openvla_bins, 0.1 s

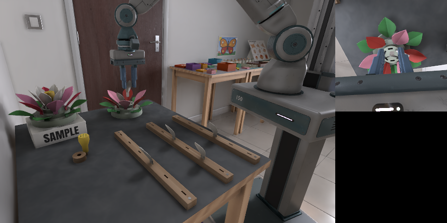R -141 -99 699, -3 93 37, -85 17 -49, 26. Base. Camera 1080, 2 -93 -37

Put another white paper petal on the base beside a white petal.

128 133 131 127 126 127 58 128 128 128
